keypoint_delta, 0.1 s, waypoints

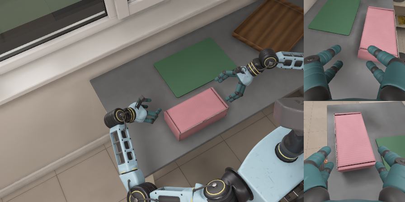R 255 1077 694, -73 65 -22, -34 -6 94, 90, tips 19 -53 131, 19 53 131, -19 53 131, -19 -53 131. L -68 1090 614, 60 61 52, 66 0 -75, 50, tips 18 33 131, 19 -33 131, -19 -33 131, -19 34 131. Base. Camera 2031, -5 86 51, 100 6 0

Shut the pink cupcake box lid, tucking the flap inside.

R574497546483494514493484507t500500500i500500501m500500499r500500501 L500500499496500504502500498i500500499m500500500r500500499 B500500500
